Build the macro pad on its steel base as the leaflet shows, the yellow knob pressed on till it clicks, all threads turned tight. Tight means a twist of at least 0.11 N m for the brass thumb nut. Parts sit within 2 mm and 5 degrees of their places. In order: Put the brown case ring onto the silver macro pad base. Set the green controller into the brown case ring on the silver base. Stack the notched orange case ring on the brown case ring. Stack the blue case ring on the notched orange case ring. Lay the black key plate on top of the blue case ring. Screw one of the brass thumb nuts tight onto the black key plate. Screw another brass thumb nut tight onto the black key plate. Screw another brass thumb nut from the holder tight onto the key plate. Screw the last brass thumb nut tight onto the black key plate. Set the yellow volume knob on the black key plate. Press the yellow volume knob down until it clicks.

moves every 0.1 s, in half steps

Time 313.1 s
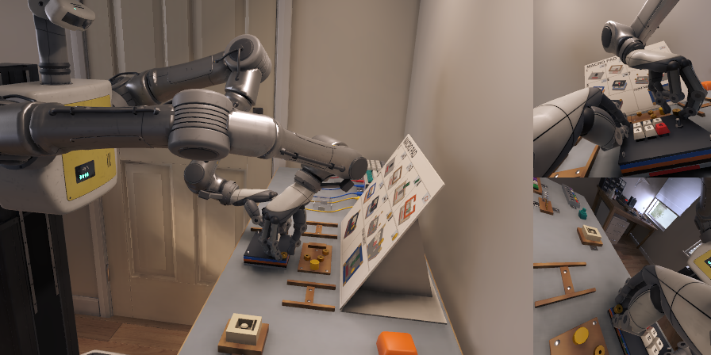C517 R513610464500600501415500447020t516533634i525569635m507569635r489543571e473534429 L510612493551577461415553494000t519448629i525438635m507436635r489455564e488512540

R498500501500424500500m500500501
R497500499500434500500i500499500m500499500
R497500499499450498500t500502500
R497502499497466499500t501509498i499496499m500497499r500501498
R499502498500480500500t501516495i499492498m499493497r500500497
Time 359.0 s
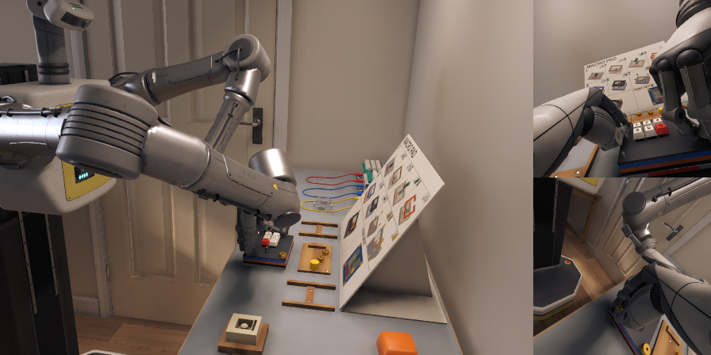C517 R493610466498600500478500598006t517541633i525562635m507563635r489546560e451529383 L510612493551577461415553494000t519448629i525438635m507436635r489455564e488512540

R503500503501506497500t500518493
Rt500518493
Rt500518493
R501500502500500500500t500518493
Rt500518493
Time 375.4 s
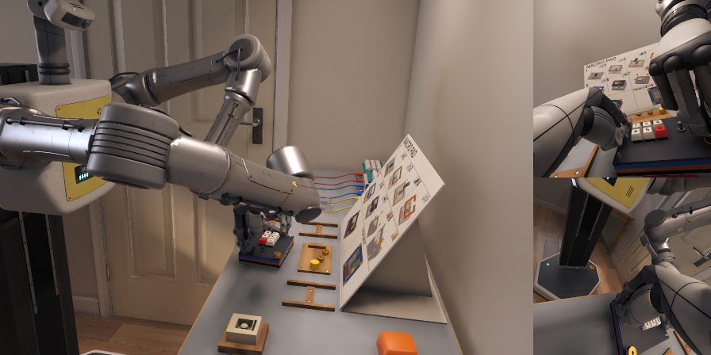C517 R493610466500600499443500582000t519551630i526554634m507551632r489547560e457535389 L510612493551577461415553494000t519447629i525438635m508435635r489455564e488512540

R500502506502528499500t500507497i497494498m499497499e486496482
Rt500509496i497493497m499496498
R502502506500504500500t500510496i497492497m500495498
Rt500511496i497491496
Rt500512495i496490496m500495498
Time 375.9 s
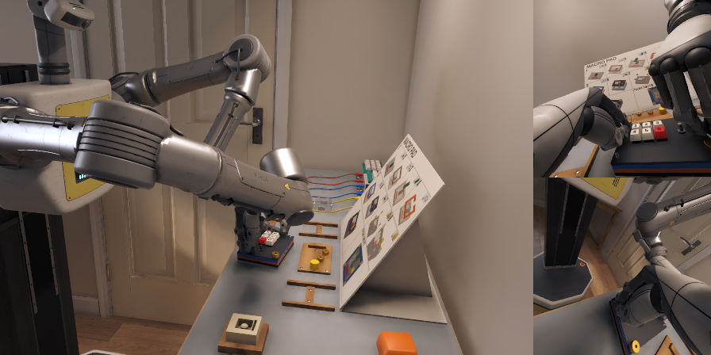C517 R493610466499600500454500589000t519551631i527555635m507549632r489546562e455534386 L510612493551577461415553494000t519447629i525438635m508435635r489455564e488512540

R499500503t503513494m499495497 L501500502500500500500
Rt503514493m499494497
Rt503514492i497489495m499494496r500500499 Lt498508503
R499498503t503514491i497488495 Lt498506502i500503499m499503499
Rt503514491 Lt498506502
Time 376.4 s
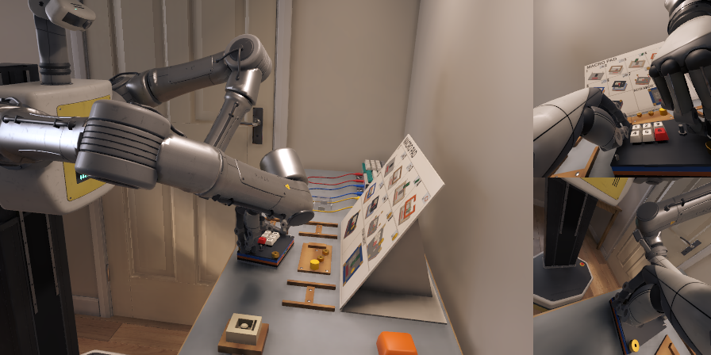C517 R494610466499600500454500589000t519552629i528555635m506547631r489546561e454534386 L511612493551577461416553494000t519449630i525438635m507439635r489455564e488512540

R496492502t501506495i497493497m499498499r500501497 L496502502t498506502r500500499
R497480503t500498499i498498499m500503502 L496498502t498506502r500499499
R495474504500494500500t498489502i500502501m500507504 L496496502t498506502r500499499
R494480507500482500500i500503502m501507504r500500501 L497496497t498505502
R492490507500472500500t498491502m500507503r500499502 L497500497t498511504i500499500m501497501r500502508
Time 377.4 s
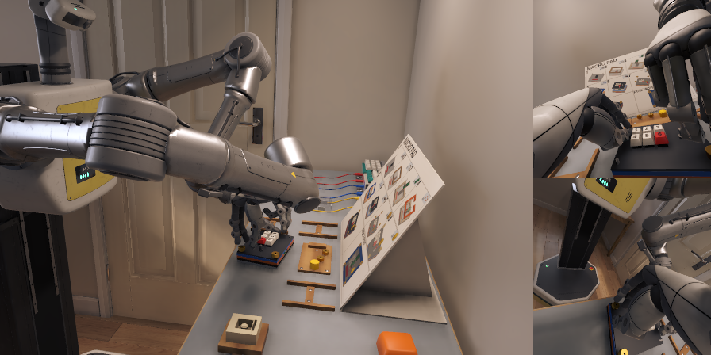C517 R492606467500600501440499580023t515531633i527571637m507568636r489543570e456532389 L511610492551577461416553494000t518454633i526438636m507438635r489456571e488511540

Rt500501501r500500502 Lt496520504
Ri499498499 Lt496522504
Lt496522504
R498500501500496500500i500499500 L498512501t496523504
R497500503500488500500 L496520502t496524503
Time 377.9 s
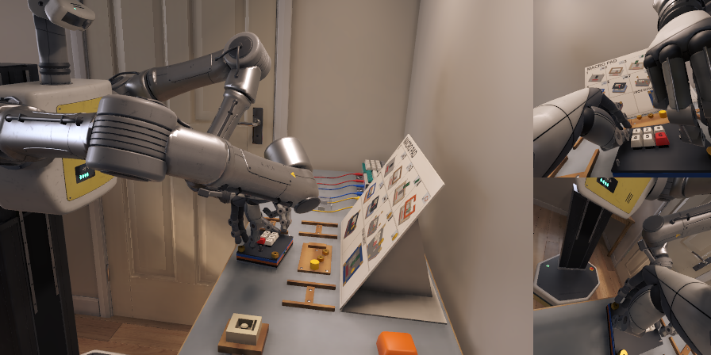C517 R492606468500600501438499579021t516532634i526569636m507568636r489544571e457532389 L510610492552576461416554493001t518455633i526438636m507438635r489456571e488511540

R494500507500476500500t500501501 L499526503t496526503
R492500507500468500500 L501530502t495528504
R492500507497464499500t500501500 L502532504t494531506e506526487
R493500509497464499500 L503536503t494534506e503526480
R495500509498468501500 L505536502t493538507e503522480
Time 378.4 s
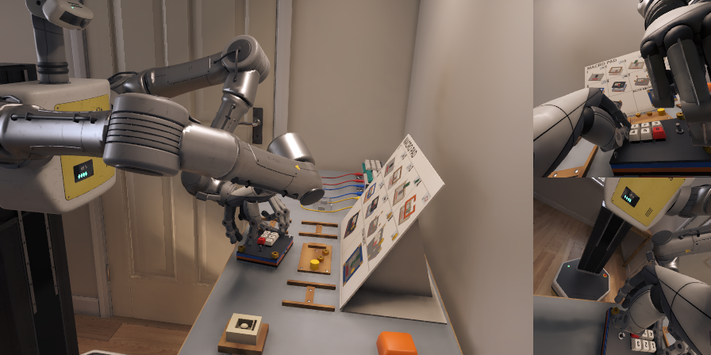C517 R489606469501600500419500558019t516533634i526569636m507568636r489544571e461533395 L510612492552576461416555493000t519449629i526437636m507436635r489456571e488513537

R498502505499476503500 Lt493541507
R502500504500486500500 L506534504t492544507m499502501
Lt492546507
Lm499503501
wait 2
Lt492545506m500503500
Lm500504500
R505502502 Lt492546506
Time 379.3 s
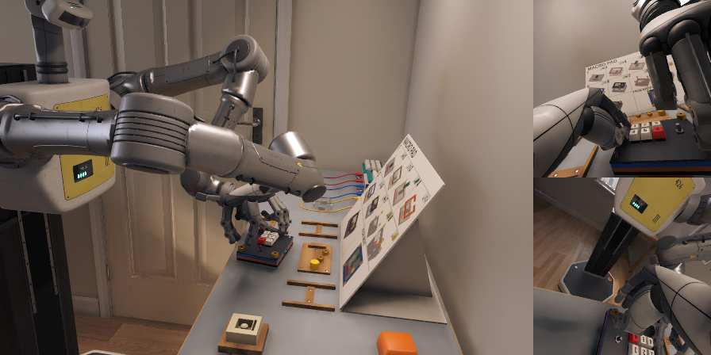C517 R489606470501600500414500551020t516533634i526569636m507568636r489544571e462533398 L509612492553575461417555493000t519449630i526437636m507437636r489456571e488513536

Lm500504499
R505502502 Lt492545506
hold
hold
R503510501498498501500 Lm500505499
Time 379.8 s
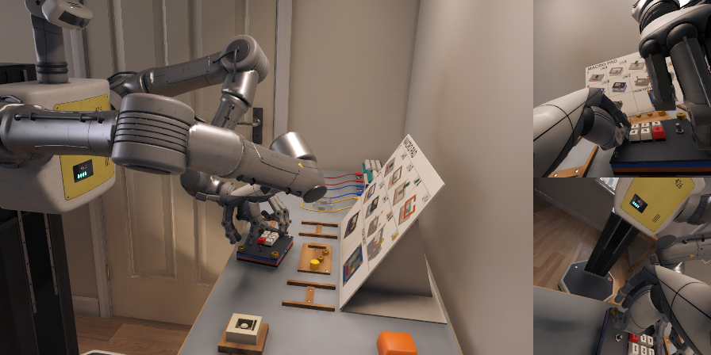C517 R490606470501600500414500551020t516533634i526569636m507568636r489544571e463533398 L509612492553575461417555493000t519449631i526437636m507437636r489456571e488513536

R503518501499496503500 L505534502
R503522501501494502500 L505532502m500505498
R503520503500494500500 L505530502
Lm499505498
R501504502 Lm499505498
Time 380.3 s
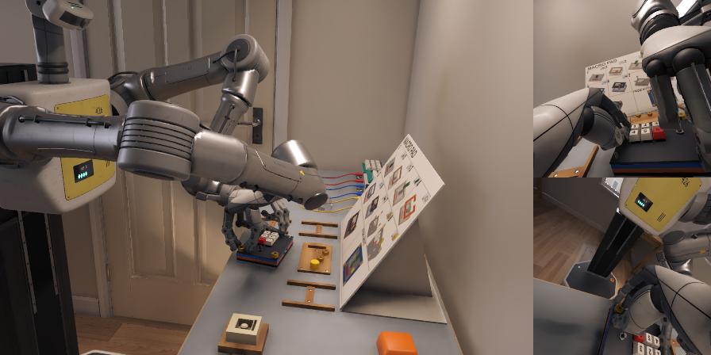C517 R490610470500600500412500548020t516533634i526569636m507568636r489544571e464536400 L510612492553575461417555493000t519450631i526437636m507437636r489456571e488513536

hold
Lm500505498
hold
R503500501501488502500
R503500503500478500500
R502500504498472501500
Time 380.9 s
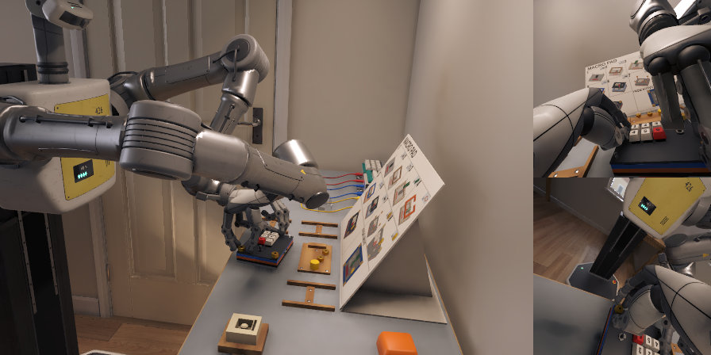C517 R490610470500600500409500541020t516533634i526569636m507568636r489544571e464536401 L510612492553575461417555493000t519450631i526437636m507438636r489456571e488513536

R502502504498470501500t500501500i499498499m500498499 Lm500505498
R502504504500470500500t500502499i499497499
R502502504500472500500t500507499i499495499m500496499r500500498
R503502501500482500500t500499500i500501500m500501500r500499500
Rt500504499i500499499m500498499r500500499
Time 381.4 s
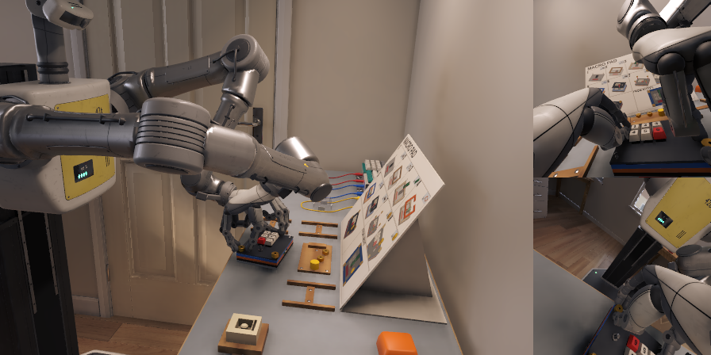C517 R490610470500600500402500519013t516537633i525566635m507565635r489543570e467536407 L510612492553575461416555493000t519450631i526437636m507438635r489456571e488513536

Rt500504499i500498499r500500497 Lm499505498
Rt500498501i500500501m500500501r500500501
Rt499495501i500503501m500498501
Rm500497501
Rm500495500
Rm500495500
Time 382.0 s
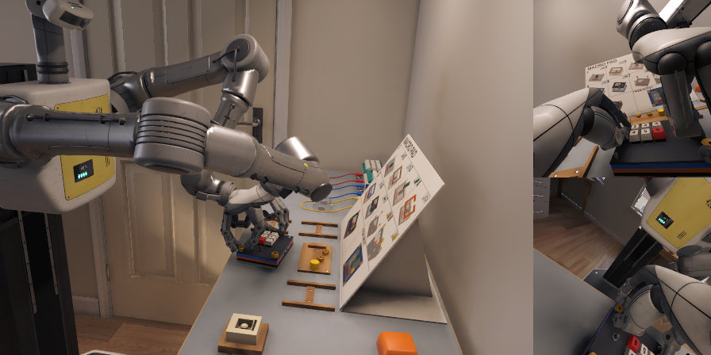C517 R490610470500600500402500518016t516533634i525568635m507562636r489543572e467536407 L510612492553575461417555493000t519450631i526437636m506438635r489456571e488513536

Rt500506499i500497499m500498499r500500499
R503502501t502517495i499491497m499493496r500500497
Rt503527490i498486496m499488493r500500497 Lm500504498
Rt502522491i498490497r500500497
Rt501516494i499493498m500492496r500500497
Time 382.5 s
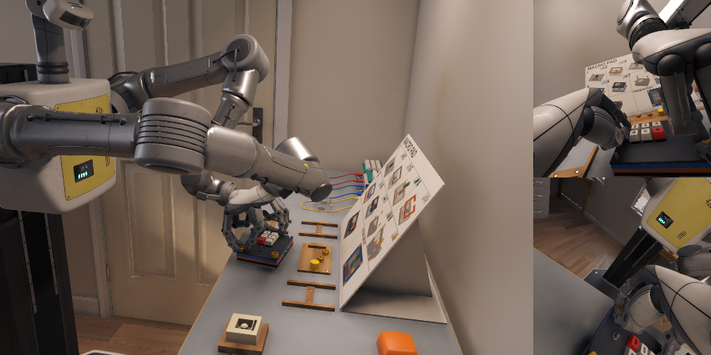C517 R490610470500600500402500518006t517540633i525564635m506560634r489543568e467536407 L510612492552575461416555493000t519450631i526437636m507438635r489456571e488513536

R501500502498502501500t501517494i499491497r500500497
R500500500498514501500t501520492i498490496m500491496r500500497
R502500499500528500500t502523491i498489496m500490495r500501497
R502500499500536500500t502524490i498488496r500501497 Lm500503499
R501500497500538500500t502526489i498486495m499490496r500501497
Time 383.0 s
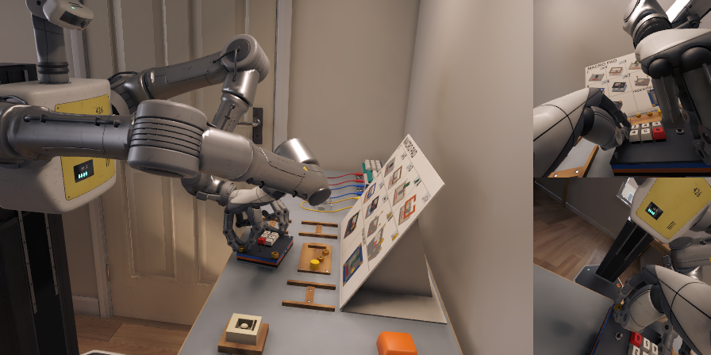C517 R490610470500600499407500537005t517540633i526564635m507558634r489544563e466536404 L510612492552575461416555493000t519450631i526437636m507438635r489456571e488513536

R499500498500538500500t502526489i497485495
R499502498502538499500t502526489r500501498
R499502498501538502500t502525489
R500502500501538502500t502525489i496484494m500501501r500502499 Lm500503500
R498502501500538500500t502525489i496483493m501503502
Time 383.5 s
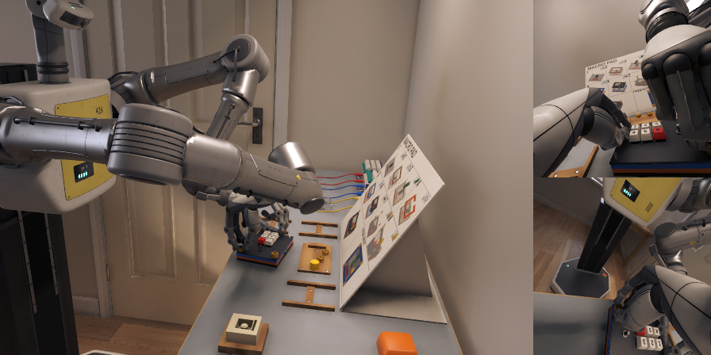C517 R490610470500600500424500565000t517542633i526564635m506550631r489546560e462536396 L510612492553575461416555493000t519450631i526437636m507439635r489456571e488513536

R498502501500538500500t502525489e478490468
R498504501501538502500t501524489
R498504501501538502500t501524489 Lm501502500
R498504501500538500500t501524489
R498504501500538500500t501524489i496482492m500503502
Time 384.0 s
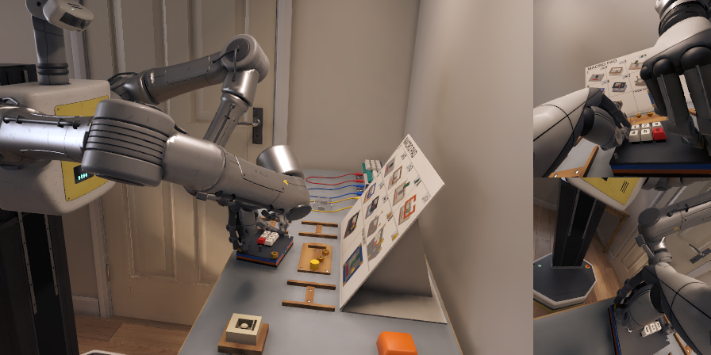C517 R490610470500600500449500586000t517542633i527565635m506551631r489547560e456534389 L510611492553575461417555493000t519450631i526437636m508439635r489456571e487513536

R498504501501538502500t501524489 Lm500501500
R499504503501536502500t501524489
R499504503500524500500t501523489i495482492
Rt501523489 Lm499501500
Rt501522490m501501501
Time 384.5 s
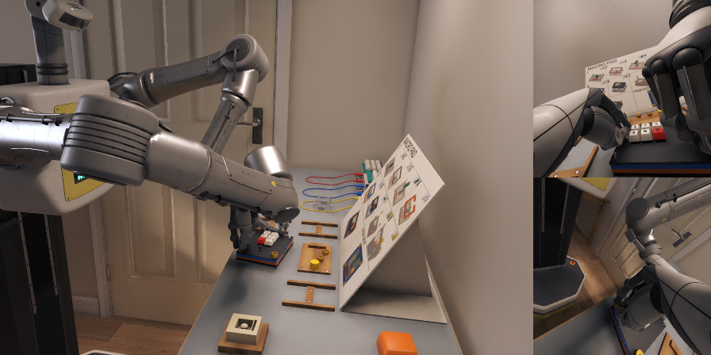C517 R490609469500600500467500594000t519549630i527564635m506553633r489547560e452532384 L510612492553575461417555493000t519450631i526437636m507438635r489456571e487513536

R500506506501500502500t500519491i495481491m501500500
Rt501516493i496487495m500494495
R503502501500500500500t501516493
Rt501518492i496486495m500492495
Rt501517493i496484495
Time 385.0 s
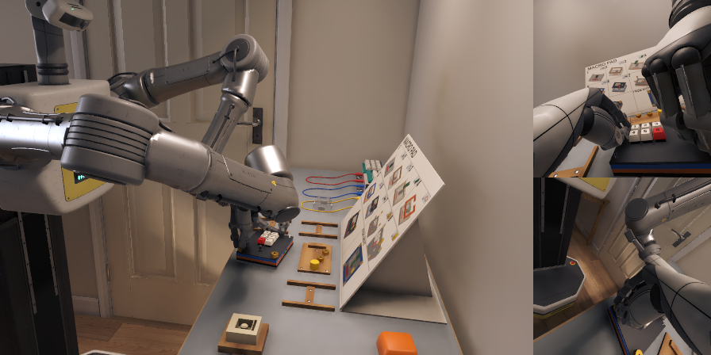C517 R490609469500600500467500594000t519549630i527566635m507553633r489547560e452532384 L510612492553575461417555493000t519450631i526437636m507438635r489456571e487513536

Rt501517492i496483494
Rt501517492i496480493m498490494
Rt501518492
Rt501519491m500495497
Rt502520490i496484494m501499500
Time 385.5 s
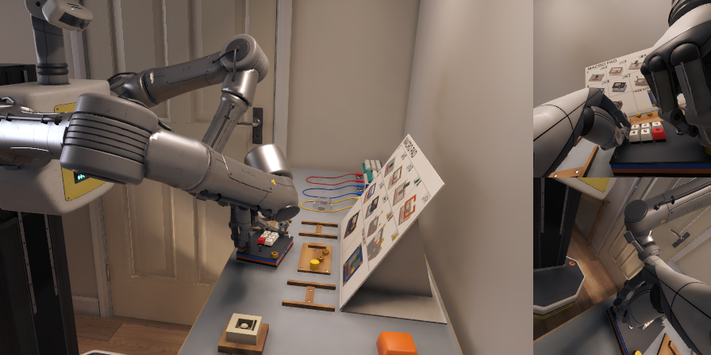C517 R490609469500600500467500594000t518548631i526560634m505546629r489547560e452532384 L510612492553575461417555493000t519450631i526437636m507438635r489456571e487513536

R503506501t501518491i497488495
Rt500509496i498494498m500506503r500499503
Rt498493501i499503500m501515504r500499506
Rt497485503i500508501m501517504r500496508
Rt497484503i500509501m501516504r500498508 Lt492545505
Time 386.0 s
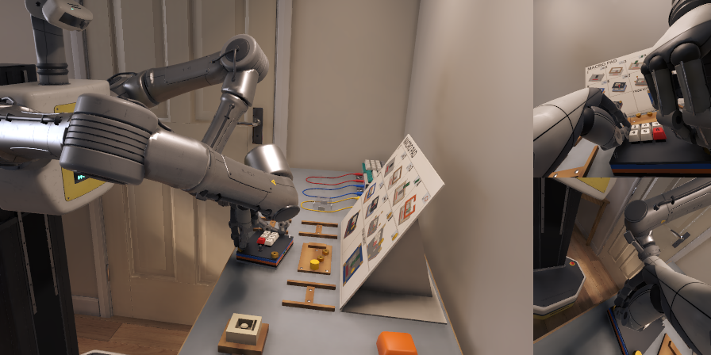C517 R490609469500600500467500594005t517540633i526565635m506558631r489543568e452532384 L510612492553575461417555493000t519450631i526437636m507438635r489456571e487513536

Rt497486503i500508501m501514504 Lm499501500
Rt499495501i500505501m501514505
Rt500499500i500500501m501515506
R502502504500494500500i500498500m500503501
R500504504500480500500m500498500 Lm500501500
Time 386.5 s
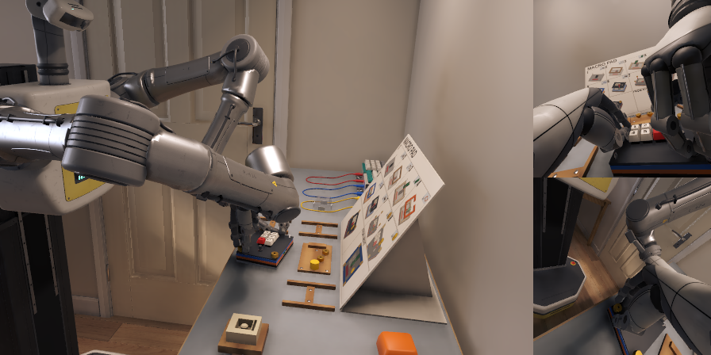C517 R490609469500600500464500593022t516532634i525569636m507572636r489544571e453532384 L510612492553575461417555493000t519451630i526437636m506438635r489456571e487513536

R499506507501464502500m500496499
R500504506499450503500
R502502504498440501500
R502500504500438500500 Lm501501500
R502500504500438500500
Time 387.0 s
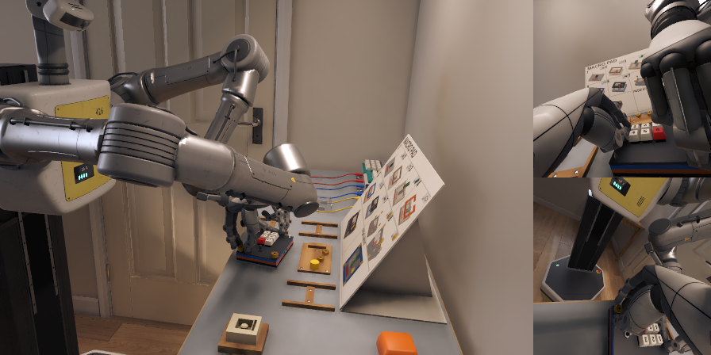C517 R489610470500600501426499567020t516532634i525569635m507569636r489544571e459536393 L510612492553576461416555493000t519450630i526437636m507437635r489456571e487513536

R502500504498438501500
R503500503497444499500t500502500i500498500m500498500
R503502503497454499500t500504499m499498499 Lm500502500
R501504502498468501500t500499500i500499500m500499500
R501504502498484501500t500501500i500499500m500499500
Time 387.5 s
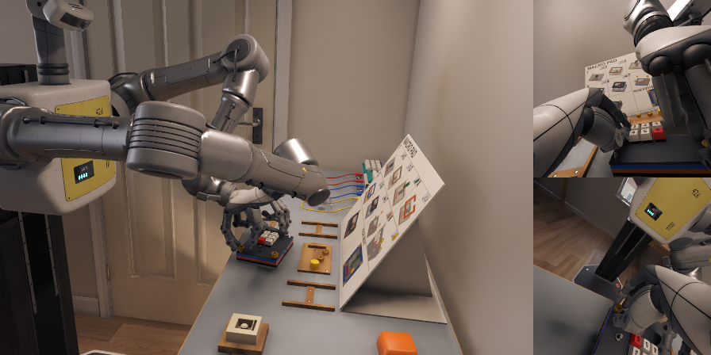C517 R489610470500600500405500532017t516534634i525567635m507567635r489544571e465536403 L510612492553576461416555493000t519450630i526437636m507437635r489456571e487513536

Rt500507499i500496499m500496499r500500498
Rt501513496i499493498m499493497r500500497
Rt501516495i499491497m499492497r500500497 Lm500503500
R501500502t502523490i498487495m499490495r500500497
R501500502500504500500t501519493i498489496m500494498r500500497
